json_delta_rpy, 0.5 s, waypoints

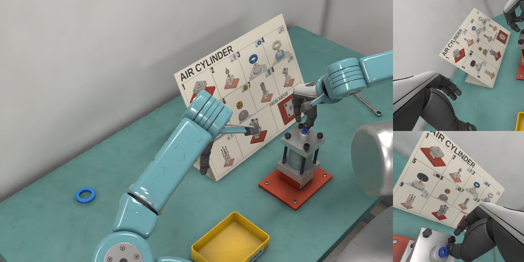R 548 -120 171, -1 0 -100, 98 -20 -1, 10, tips 15 29 124, 15 65 126, 6 44 74. L 526 191 231, 0 0 -100, -96 28 0, 63, tips 15 -8 125, 21 -86 126, 4 -86 126. Base. Camera -159 618 1005, 64 -40 -66, -52 -85 0

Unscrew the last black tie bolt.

{"right": {"position": {"x": 0.1, "y": 0.0, "z": -0.4}, "rotation": {"roll": -0.1, "pitch": -0.3, "yaw": -69.9}, "thumb": {"thumb_x": -0.2, "thumb_y": -0.2, "thumb_z": 0.3}, "index": {"index_x": -0.4, "index_y": 0.2, "index_z": -0.1}, "middle": {"middle_x": 0.4, "middle_y": -0.4, "middle_z": 0.1}}, "left": {"position": {"x": 0.2, "y": 0.1, "z": -0.4}, "thumb": {"thumb_x": 0.1, "thumb_y": 0.4, "thumb_z": 0.0}, "index": {"index_x": 0.0, "index_y": -0.2, "index_z": 0.0}, "middle": {"middle_x": -0.1, "middle_y": 1.0, "middle_z": -0.6}}, "base": {"forward": 0.0, "left": 0.1, "turn_left": 0.0}}
